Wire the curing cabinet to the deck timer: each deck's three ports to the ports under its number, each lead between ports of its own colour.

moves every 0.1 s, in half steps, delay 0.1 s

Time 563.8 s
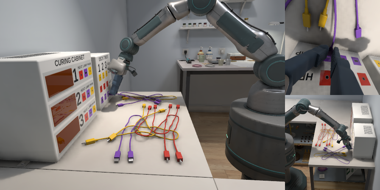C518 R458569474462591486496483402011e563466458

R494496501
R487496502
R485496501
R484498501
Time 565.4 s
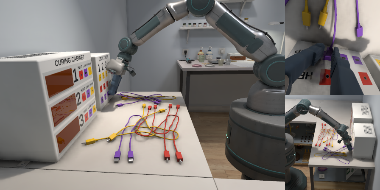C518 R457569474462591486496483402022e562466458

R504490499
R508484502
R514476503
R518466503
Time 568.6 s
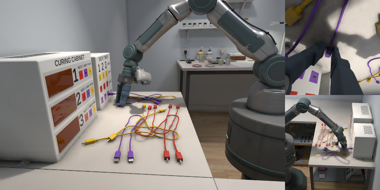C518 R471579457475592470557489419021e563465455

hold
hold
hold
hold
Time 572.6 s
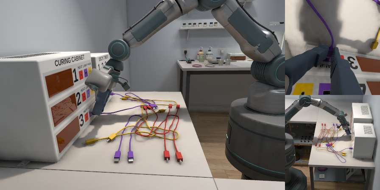C518 R452570412460591486496483402012e561465428

hold
R494498501
hold
hold
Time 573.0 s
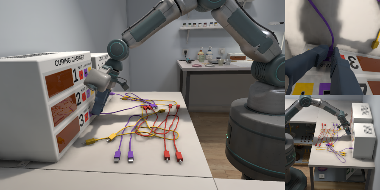C518 R452570412461591486495483402012e560465428

hold
R492498500
R487498502
R485498501
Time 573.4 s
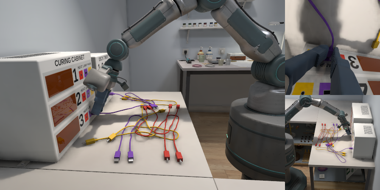C518 R451570412461591486495483402012e560466428

R484498501
R484498501
R481498503
hold
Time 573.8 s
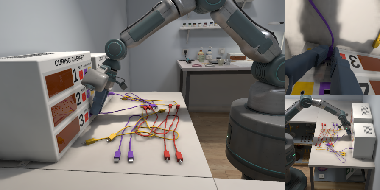C518 R450570413462591486495483402012e559467428

hold
hold
R487498502
R494498501
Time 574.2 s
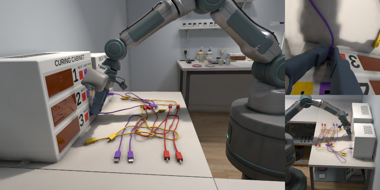C518 R450570413462591486495483402012e559467428

R498496500
R502496500501500504510
R502496500501500504509
R500496498
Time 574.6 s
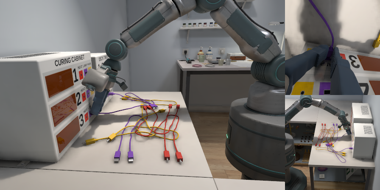C518 R450570412460591486495483402021e560466428

R502494498
R506490499
R510482502
R513474505
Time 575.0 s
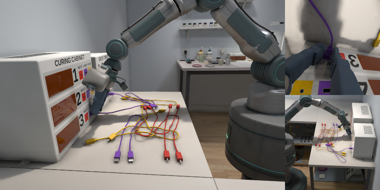C518 R451569412460591486496483402021e561465428

R521466508500494500500
R530464512500486500500
R543470520500472500500
R554480527500460498500
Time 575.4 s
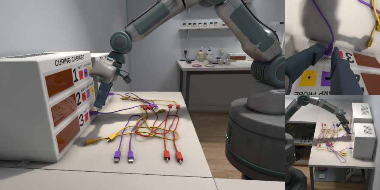C518 R457562415461591482507483402021e566459431

R561488532502448498500
R565494533502442498500
R567498535502438500500
R567498535502438500500
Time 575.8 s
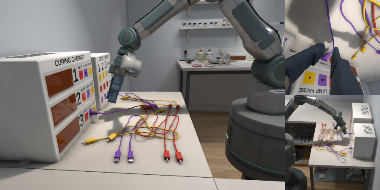C518 R470561422471591470546485412021e571455438

R567500535502438498500
R565502535502438498500
R565504535502438500500
R567504535502438500500
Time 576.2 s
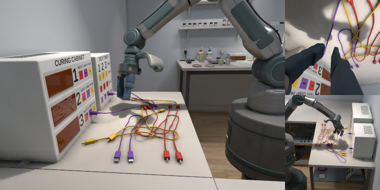C518 R483562429487591461580487441021e573454443

R566504537502438500500
R566504537502438500505
R566506537502438500500
R566506537502438500500
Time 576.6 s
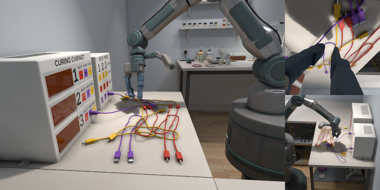C518 R497563437504591460598488483026e574454447

R566508539504438501500
R564510537504440501500
R563512534502442500500
R561514534502444500500
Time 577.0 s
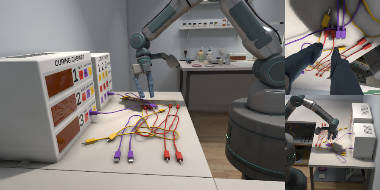C518 R511566444520592466596490527026e575453449

R552520528502452500500
R541526518502464500500
R527528507500478500500
R516526499500490500500
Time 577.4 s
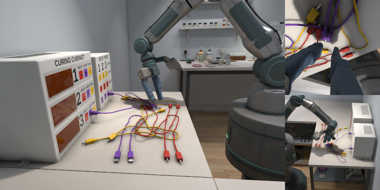C518 R519571449528592473585490552026e575453449

R509516498
hold
hold
hold
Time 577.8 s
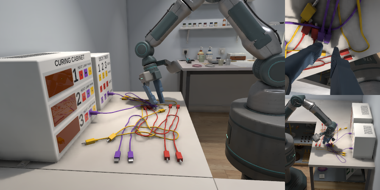C518 R520574448528592473584490553026e574454449

R495498493500504500494
R490500486500508500500
R495506485
R502510490
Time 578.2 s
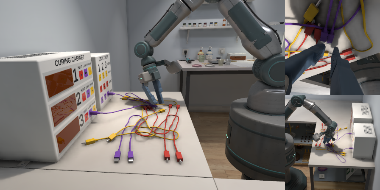C518 R518574446527592472586490550020e573454448

R505512493
R506514491
R506512491
R503508494
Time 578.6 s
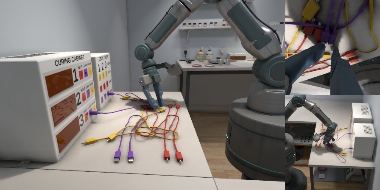C518 R519578444527592472586490550020e572455448

R499502506
R495500517
R492498523
R490498522
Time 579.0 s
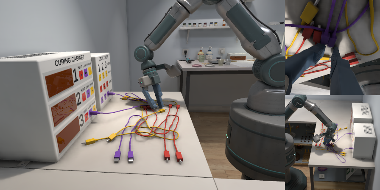C518 R518578447527592472586490550020e571456449

R490498522
R489498524
R490498522
R490498520
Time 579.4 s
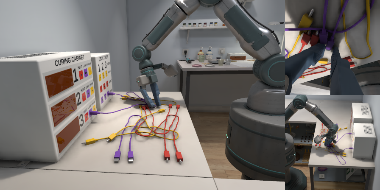C518 R515578451527592472586490550020e569458451

R493498513
hold
hold
hold
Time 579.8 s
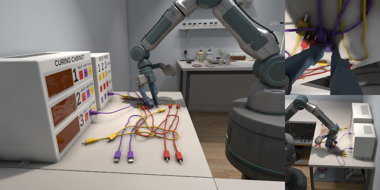C518 R514578453527592472586490550020e569459452

hold
hold
hold
hold
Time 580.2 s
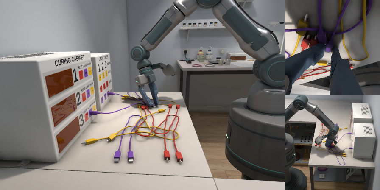C518 R514578453527592472586490550020e569459452

R489500516
R476502530500500500480
R481502525
hold
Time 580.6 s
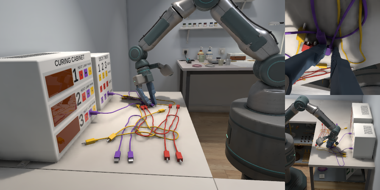C518 R511579457527592472586490550014e566462454

hold
R504496501
R502492500
R502484500
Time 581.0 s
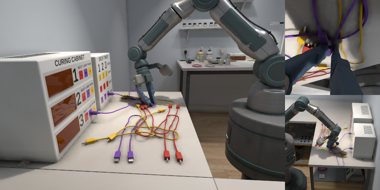C518 R511578457527592472586490550013e566461454

R502472500
R502464500
R502474500
R502488500
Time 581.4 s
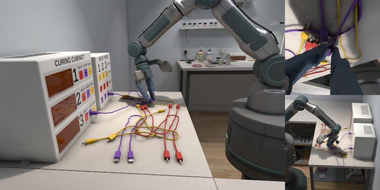C518 R511573457527592472586490550013e569459454

hold
hold
R501478496500502500500
R497458493500508500500
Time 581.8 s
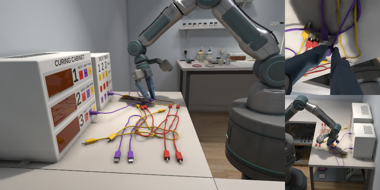C518 R510571457527592472586490550013e569459453

R487450483500520500500
R475454473500532500500
R462460462500546498500
R456466455498554498500
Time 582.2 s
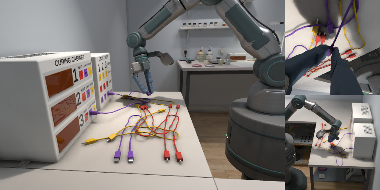C518 R505562452521592468595488529013e572456451

R453472450498558500500
R453476450498560500500
R452478452496560499500
R452480452496560499500
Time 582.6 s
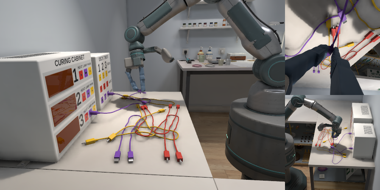C518 R494557441506592461598487485013e573454448

R452482454498560500500
R454482453498560500500
R452482454498560502500
R452482454498560502500
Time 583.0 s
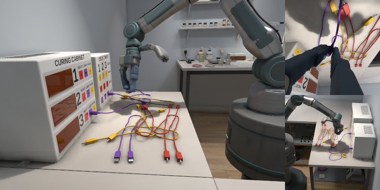C518 R484554431489591461582486444013e575452444

R451482456498560502500
R451482456496560501500
R451484456496560501500
R449484458498558502500
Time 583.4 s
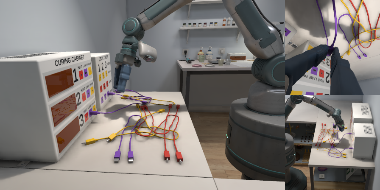C518 R473551421473591468549484414013e576451438

R449486460498556502500
R446488461498554502500
R447492469498546502500
R449496478499536504500
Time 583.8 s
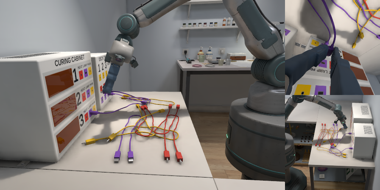C518 R461549413462590480513484402013e573454431

R461502491500522502500
R474504497500510502500
R488502500
hold
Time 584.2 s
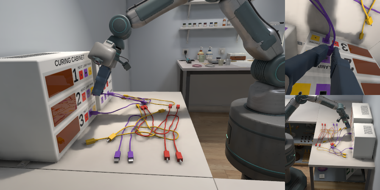C518 R454550412460590484503484401013e569457429

hold
hold
hold
hold
